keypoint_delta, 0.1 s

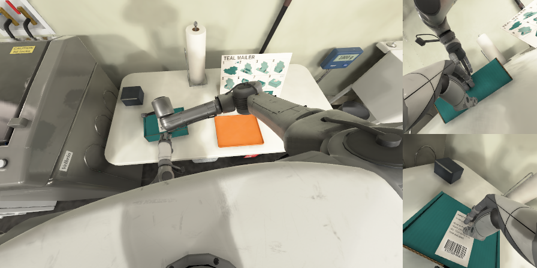R -216 659 430, -8 99 -9, -22 7 97, 16, tips 17 40 135, 25 61 135, 8 83 140, -11 62 131. L -185 718 316, -9 67 74, 8 74 -66, 27, tips 15 -29 135, 25 -72 135, 6 -72 135, -11 -73 131. Base. Head -13 64. Camera 1505, 0 90 44, 100 0 0

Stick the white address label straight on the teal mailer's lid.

R507515470498500505504500480t500500500i500500500m499493502r500500500 L499500500500498504501504498t501499499i500500500m500499500r500500500 B500500500
